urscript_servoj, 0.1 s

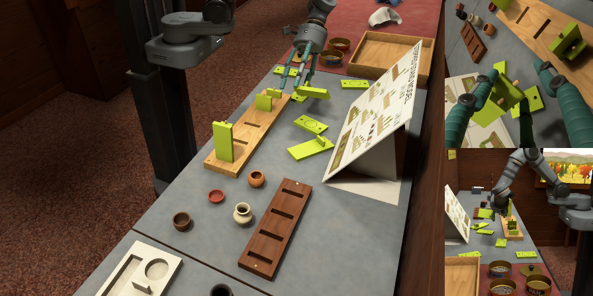R joints -16 -5 39 114 -75 75 -41, 538 -67 126, 0 -77 -64, -99 10 -12, 65. Torso joints 725. Base. Camera 826 -985 684, -41 64 -65, 87 49 -7
servoj([-0.2707, -0.0800, 0.6765, 1.9816, -1.3071, 1.3103, -0.7194])
rq_move(125)
set_torso([0.725])
set_base([0.000, 0.000, 0.0000])

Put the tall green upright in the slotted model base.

servoj([-0.2774, -0.1008, 0.7207, 2.0507, -1.4281, 1.4080, -0.9635])
rq_move(137)
